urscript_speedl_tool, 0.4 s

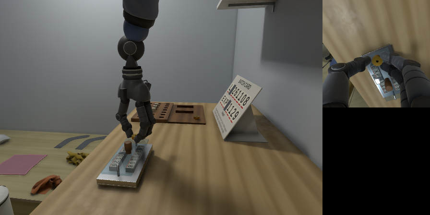R -87 259 612, 0 100 0, 81 0 -58, 22, tips 0 -24 176, 15 19 178, -15 22 177. Base. Camera 1122, 0 27 96, 100 1 0

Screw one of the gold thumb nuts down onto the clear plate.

speedl(in_tool([-0.003, -0.001, 0.000, -0.01, 0.00, -0.90]), a=5)
rq_move(221)
set_thumb([0.000, 0.000, 0.000])
set_index([0.000, 0.000, 0.000])
set_middle([0.000, 0.000, 0.000])
set_base([0.000, 0.000, 0.000])
